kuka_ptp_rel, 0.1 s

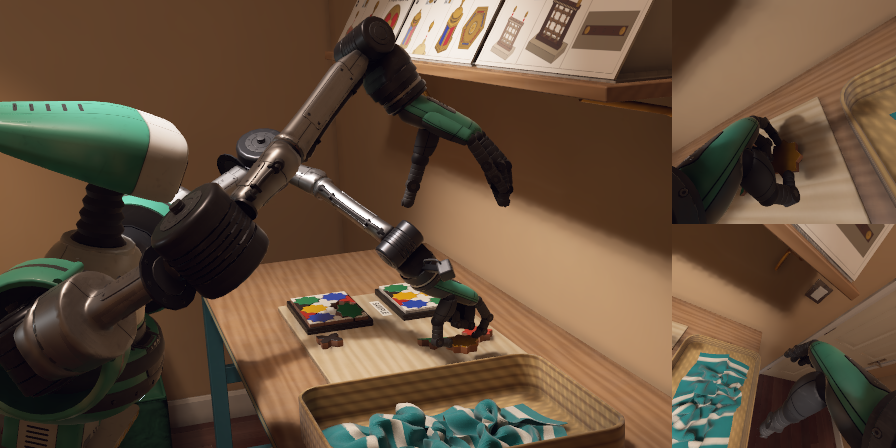R joints 134 24 -75 74 -100 99 -132, 585 -77 387, 0 0 -100, 100 0 0, 96, tips 15 -12 123, 21 106 124, 4 106 125, -13 107 122, -28 104 102. L joints -40 132 44 105 68 -64 94, 604 276 54, 1 0 -100, -84 -55 0, 26, tips 17 -19 107, 17 -75 108, 7 -43 65, -10 -41 58, -21 -40 53. Torso joints 152. Base. Camera 534 -1268 636, -8 97 -23, 100 7 -6

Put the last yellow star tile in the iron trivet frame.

L: PTP_REL {A1 2.53, A2 -4.36, A3 -1.92, A4 2.75, A5 -1.55, A6 -0.59, A7 -1.20}
L: GRIP(10.9)
L: SET_middle({middle_x 0.0, middle_y -1.0, middle_z -1.5})
L: SET_little({little_x -0.4, little_y -1.0, little_z -0.7})
